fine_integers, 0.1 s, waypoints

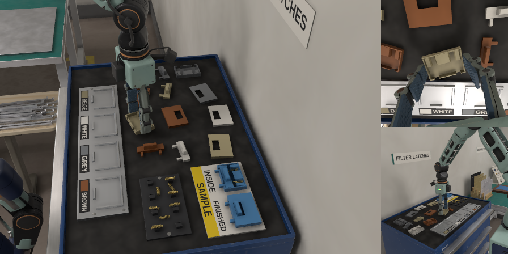R 489 -47 43, 0 0 -100, 28 -96 0, 71. Camera 454 -837 716, 15 73 -67, 98 -18 2
48860,-4698,4254,-31095,-4457,62,7125

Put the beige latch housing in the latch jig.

45345,512,4980,-31298,-2697,45,6881
